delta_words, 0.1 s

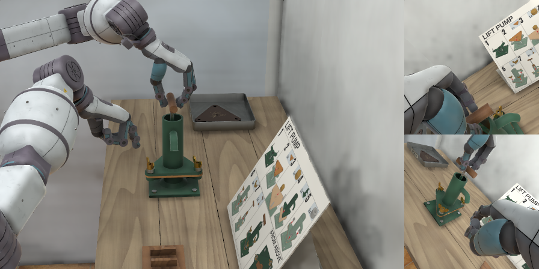R -213 732 1438, 0 100 1, 87 0 50, 0, tips 44 95 117, 40 136 149, 7 50 80. L -68 682 1657, 0 100 0, -100 0 -8, 21, tips 21 -33 153, 30 -75 154, 6 -74 154. Base. Camera 944, 0 43 90, 100 -1 0

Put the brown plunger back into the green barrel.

R right 0t500500500i500500500m500500500 L up 9 away 1 open 15t500508499i500490500m500488500 B500500500
